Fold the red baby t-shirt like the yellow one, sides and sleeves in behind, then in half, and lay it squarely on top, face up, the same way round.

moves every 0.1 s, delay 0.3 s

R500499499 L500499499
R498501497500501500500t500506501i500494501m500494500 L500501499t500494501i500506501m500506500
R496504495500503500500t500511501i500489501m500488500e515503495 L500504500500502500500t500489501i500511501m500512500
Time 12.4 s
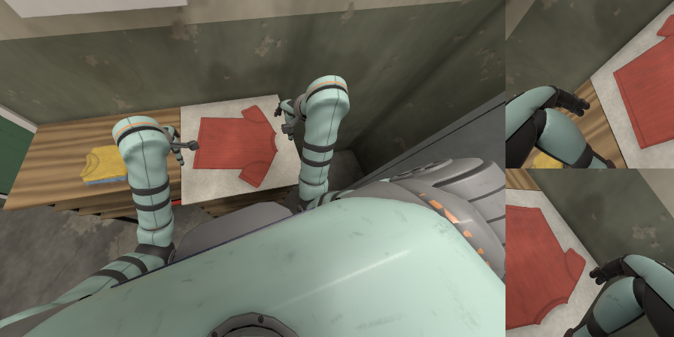C565 R526605336500600500466500594081t513490603i518589604m503590605e546620274 L446609316500600500534500406081t513510603i518411604m503411605e441618245 E480563

R494508492500505500500t500511501i500488501m500488500e524503494 L499507502500503500500t500489501i500512501m500512500
R492511491500506500500t500512500i500489500m500488500e527503493 L500510502500503500500t500488500i500511500m500512500e478500496
R490514489500508500500t500511500i500489500m500488500e527502493 L500512502501504500500t500489500i500511500m500512500e470499496
R488516488500509500500t500512500i500489500m500488500e525501493 L499514503501504500500t500488500i500511500m500512500e466496496
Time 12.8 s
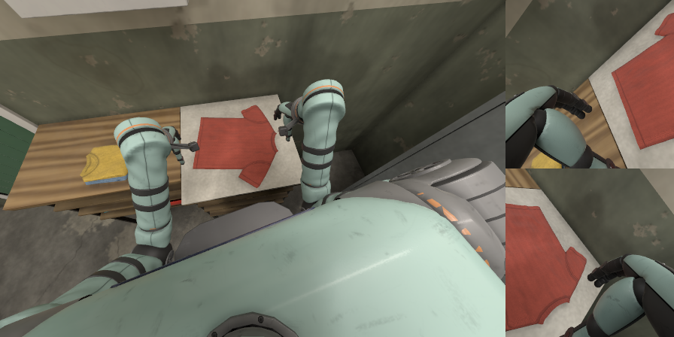C565 R525608334500600500470500595067t513499605i518579606m503580605e552621273 L446611317500600500532500405067t513501605i518421606m503421605e438618244 E480563

R486517487500510501500t500502500i500500499m500499500e523499494 L498516504500505499500t500498500i500500499m500501500e468495496
R485519485500510501500t501513498i500493499m500496499e522498497 L498518504500506499500t500487498i500507499m500504499e475495495
R485521484500511500500t500501500i500497500m500497500e514499495 L499519504500506500500t500499500i500503500m500503500e480496494
R485522484500512500500t500504500i500495500m500495500e502502490 L500519505500506500500t500496500i500505500m500505500
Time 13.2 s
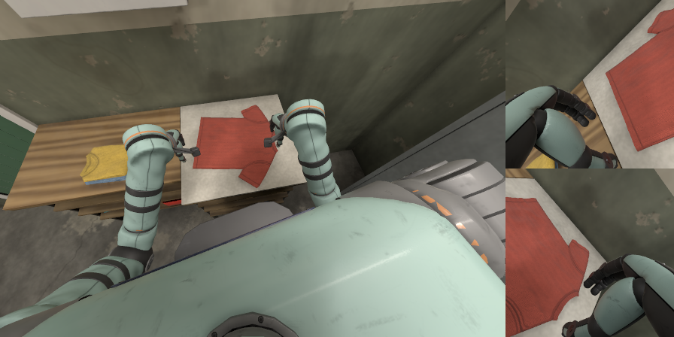C565 R519616330500600500484500599044t513511605i518567605m503567605e563622270 L446618319500600500526500403044t513489605i518433605m504433605e425616242 E480563

R485521484500512501500t500508499i500494500m500497500 L500519505500506499500t500492499i500506500m500503500
R484521484500512501500t502524494i500485497m500493498 L499520505501506499500t502476494i500515497m500507498
R484521484500511500500t500504500i500497500m500498500 L499519505501506500500t500496500i500503500m500502500
R485521484500511500500t499492502i500505501m500501501 L499518504500506500500t500508502i500495501m500499501
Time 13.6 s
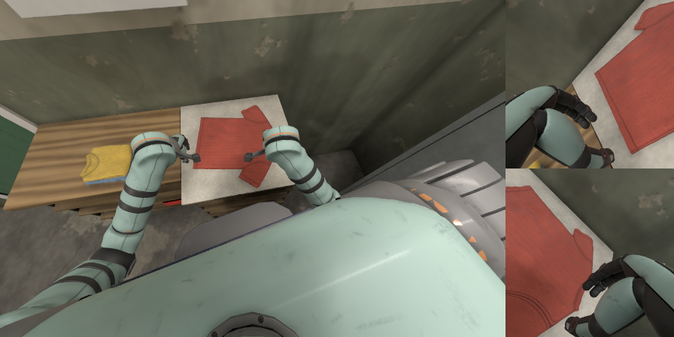C565 R513626323500600500502500600035t513516604i518563605m503564605e565622266 L446627322500600499517499401035t513484604i518437605m504436605e417615240 E480563

R486520485500511501500t499486503m500503501 L500517504500505500500t499514503m500497501
R487518486500510501500 L500516504501505500500
R489516488500509500500e490500492 L500514504501505500500
R490513490500507500500 L500512503500504499500
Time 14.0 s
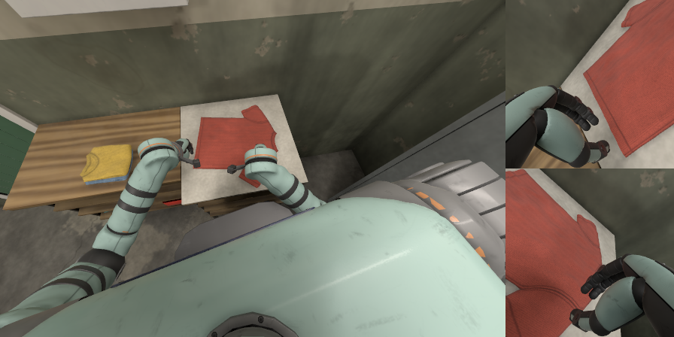C565 R506636316500600500519500598031t513518605i518562605m503563605e560623259 L445636324500600500508500400031t513482605i518438605m504437605e413613239 E480563

R492511491500506500500 L500510502500503499500
R494509492500505500500 L500508502500503500500
R496505495500503500500 L500504501
L501500500
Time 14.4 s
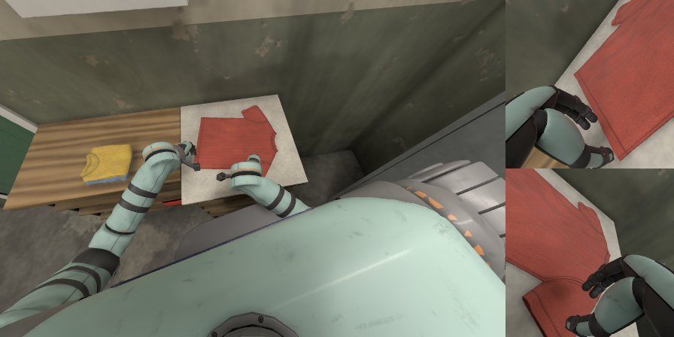C565 R501643312500600501531499595035t513515605i518563606m503563605e556623255 L445643326500600500502500400035t513485605i518437606m504437605e411613238 E480563

hold
hold
hold
hold
hold
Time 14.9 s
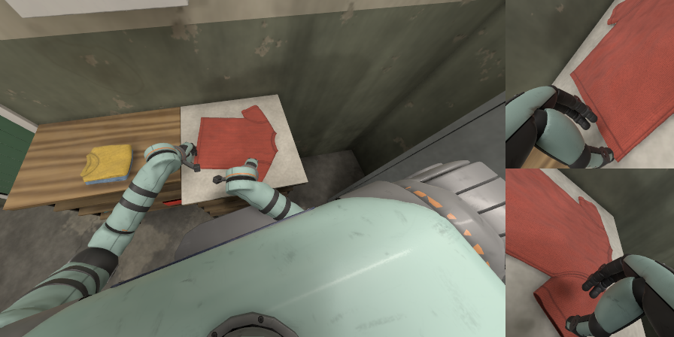C565 R500644311500600500534499594035t513515605i518563606m503563605e555623254 L445644326500600500500500400035t513485605i518437606m504437605e411612239 E480563

R501498498 L501497498
R501498498500501501500
hold
R501498499500500500500
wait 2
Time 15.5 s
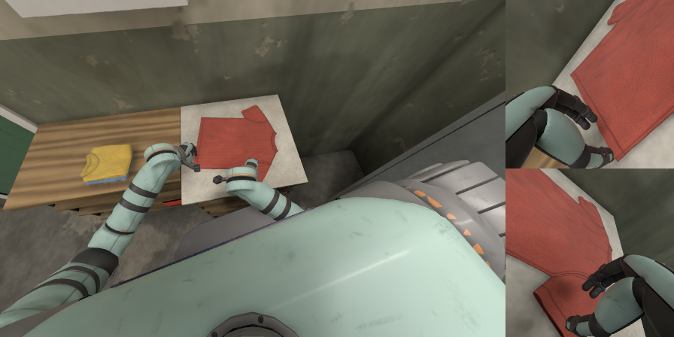C565 R500644311500600500534500594035t513515605i518563606m503563605e555623254 L445644326500600500500500400035t513485605i518437606m504437605e411612238 E480563

R500501499 L501500499
R500504499500501500500 L501503499501500500500
R501505499501501499500 L500505499
R501506499501501499500 L499506499501500500500
R501508499501502500500 L500508498502500500500
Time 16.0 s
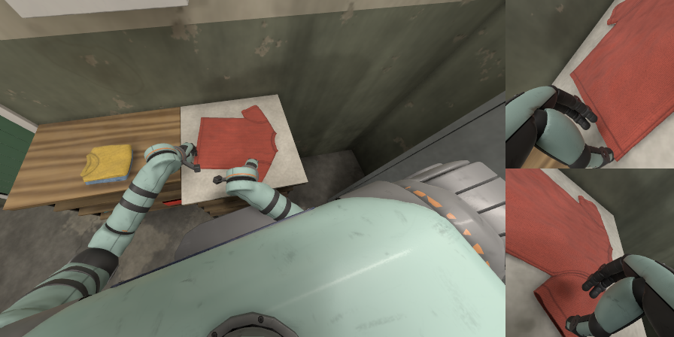C565 R500645310500600500535500594035t513515605i518563606m503563605e555623254 L445645326500600500500500400035t513485605i518437606m504437605e411613238 E480563

R501509499501502500500 L500509498
R501509498502502500500 L500509499502500500500
R501509498502502500500 L500509499
R501508499501502499500e503500504 L500508498501500500500
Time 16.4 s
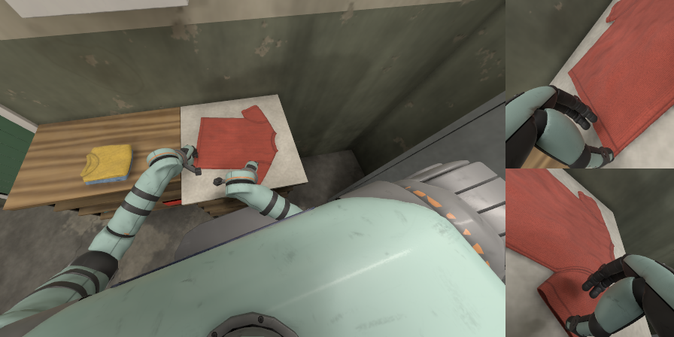C565 R500649310501600502537498593035t513515605i518563606m503563605e556623254 L445649326500600502500502400035t513485605i518437606m504437605e411613236 E480563

R501507499e502500504 L500506499502500500500
R501505499501501500500 L500505499
R501504499 L500504499
R501501499 L501501499
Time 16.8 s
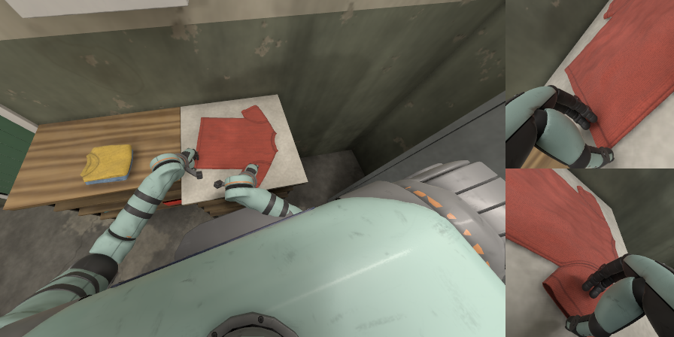C565 R500654310502600504539496592035t513515605i518563606m503563605e557623255 L445653326500600505500505400035t513485605i518437606m504437605e411614234 E480563

hold
hold
hold
L501499499
R501500499 L501500499
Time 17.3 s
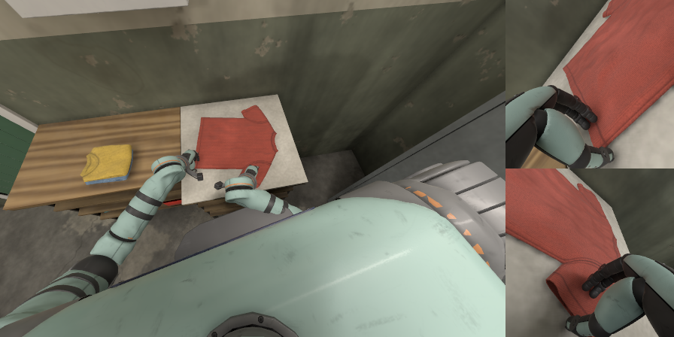C565 R500655310502600504540495592035t513515605i518563606m503563605e557623255 L445655326500600505500505400035t513485605i518437606m504437605e411614234 E480563

R501501499 L500500499
L500500500
R500500500
hold
hold
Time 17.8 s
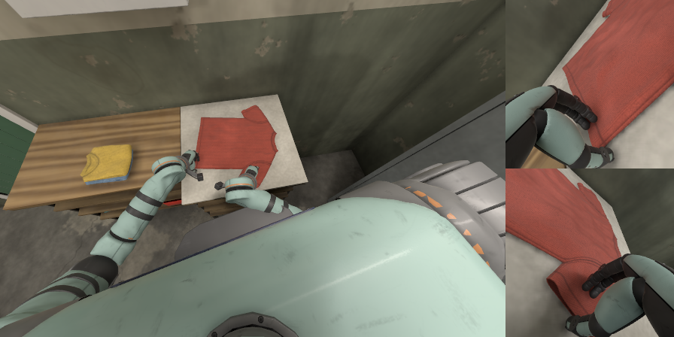C565 R501655310502600504540495592035t513515605i518563606m503563605e557623255 L445655326500600505500505400036t513485605i518437606m504437605e411614234 E480563

Rt500504500i500496500m500497500 Lt500496500i500504500m500503500
R501500501t500506500i500494500m500495500 L501500501t500494500i500506500m500505500
Ri500494500 L501500502i500506500
R502500502t500506500i500494500m500495500 L500500502t500494500i500506500m500505500
Rt500506500i500493500m500495500 L500500502t500494500i500506500m500505500
R501500502499500500500i500493500m500495500 L500500502i500507499m500505500
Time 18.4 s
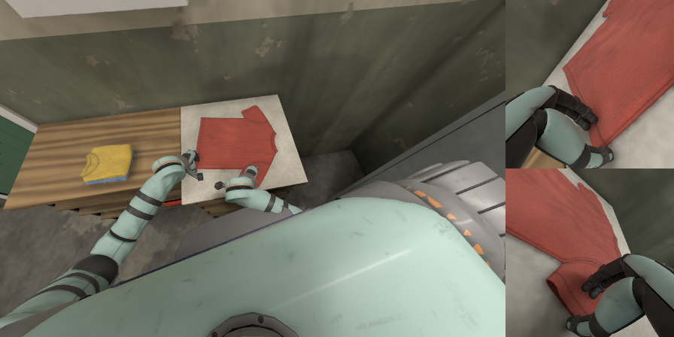C565 R500655311502600504540495592029t512518605i518559606m503560605e557623255 L445655326500600505500505400030t512482605i518441606m504440605e411614235 E480563

R501500502t500506499i500493499m500495500 L500500502t500494499i500507499m500505500
R501500502t500506499i500493499m500495500 L500500502499500500500t500494499i500506499m500505500
R501500502t500505500i500493500m500495500 L500500502t500494499m500505500
R501500501t500504500i500495500m500495500 L500500502t500496500i500504500m500504500
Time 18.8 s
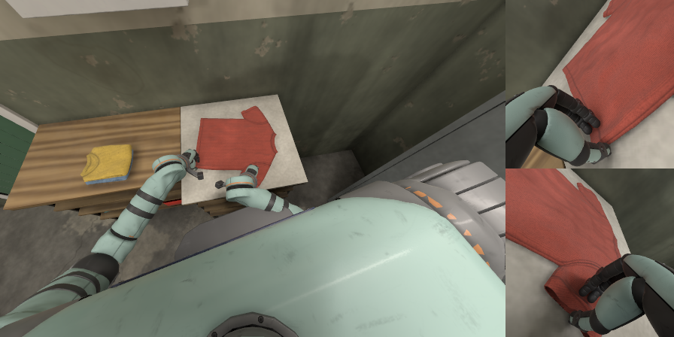C565 R501655311502600503540496592017t512523605i518552606m504554605e557623256 L445655327500600505500505400019t513478605i518448605m504446605e411614236 E480563

R501500501t500504500i500494500m500495500 Lt500496500m500504500
R501500501t500505500i500494499m500495500 L500500501t500496500i500503500m500504500
R501500501t500505500i500494498m500495500 Lt500495500i500504500m500504500
R501500501499500501500t500506500i500495498m500495500 L501500501t500495500i500504500m500504500
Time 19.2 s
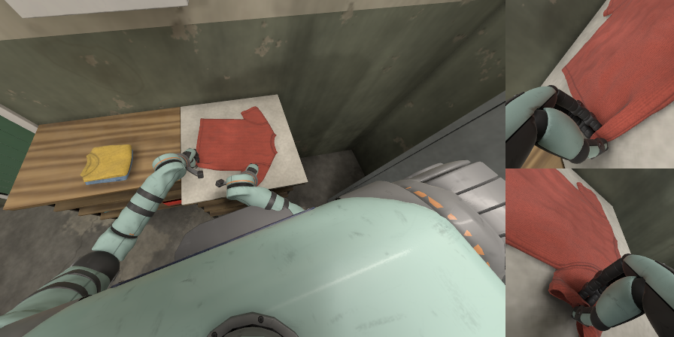C565 R501655312502600504540496592006t513528605i518545606m504548605e557623256 L444655328500600504500504400007t513472604i518453605m504452605e411613236 E480563

Rt500507499m500495500 Lt500495500i500504500m500504501
Rt500503499m500495500 Lt500493499i500505499m500504500
Rt501511496i499495498m500497498 Lt500497499i500505498m500505500
Rt503527488i497485493m501493495 Lt501487496i499507497m500503498
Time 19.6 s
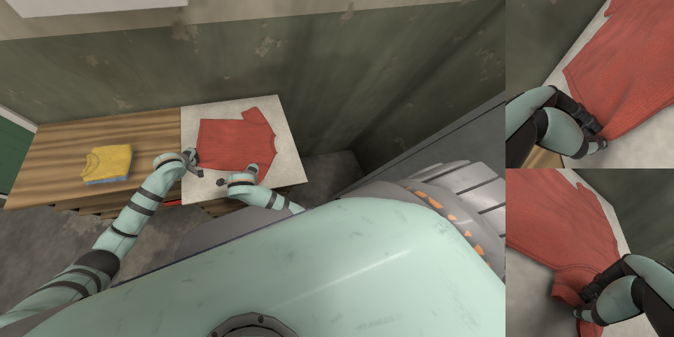C565 R501655313501600503540497592000t512530606i518542605m504543605e558623256 L445655329500600504500504400001t513470605i518456605m504456605e412613237 E480563

Rt506540477i496477486m501489492 Lt503471487i498516492m501508495
Rt507543473i496474484m501487492 L500501499t506459476i497524486m501513492
Lt506457472i497527483m501514491
hold
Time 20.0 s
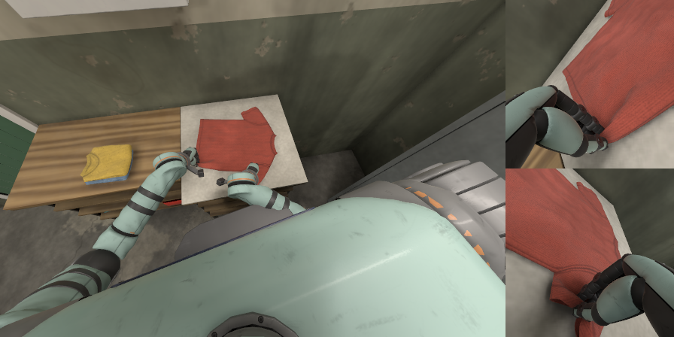C565 R501656313501600503540497592000t512531605i519542605m504542605e558623256 L445655329500600504500504400000t513470606i518458605m503457606e412613237 E480563

Ri496473483
Lm501512493
hold
R501498501 L500499500
